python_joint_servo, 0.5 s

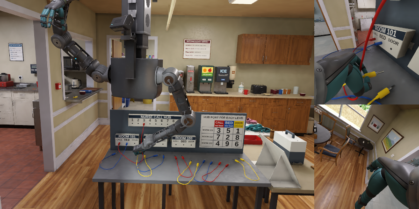R joints 152 44 -101 81 -73 99 -143, 470 -253 955, 0 0 -100, 100 0 0, 96, tips 15 -12 123, 21 106 124, 4 106 125, -13 107 122. L joints -20 26 -83 85 27 -20 -16, -183 -37 41, -49 -8 -87, -16 99 0, 2, tips 18 -34 107, 19 -57 109, 7 -45 62, -10 -43 55. Torso joints 628. Base. Camera 1507 545 812, -95 -25 -19, -26 97 3
right.servo_j([2.646, 0.762, -1.769, 1.410, -1.282, 1.721, -2.502])
right.gripper.move(0.096)
right.move_thumb(0.015, -0.012, 0.123)
right.move_index(0.021, 0.106, 0.124)
right.move_middle(0.004, 0.106, 0.125)
right.move_ring(-0.013, 0.107, 0.122)
left.servo_j([-0.341, 0.461, -1.456, 1.483, 0.474, -0.346, -0.272])
left.gripper.move(0.002)
left.move_thumb(0.018, -0.034, 0.107)
left.move_index(0.019, -0.057, 0.109)
left.move_middle(0.007, -0.045, 0.062)
left.move_ring(-0.010, -0.043, 0.055)
torso.move(0.628)
base.move(0.000, 0.000, 0.000)

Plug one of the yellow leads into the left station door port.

left.servo_j([-0.587, 0.379, -1.280, 1.562, 0.186, -0.406, -0.173])
left.gripper.move(0.000)
left.move_thumb(0.019, -0.046, 0.101)
left.move_index(0.021, -0.044, 0.102)
left.move_ring(-0.010, -0.042, 0.056)
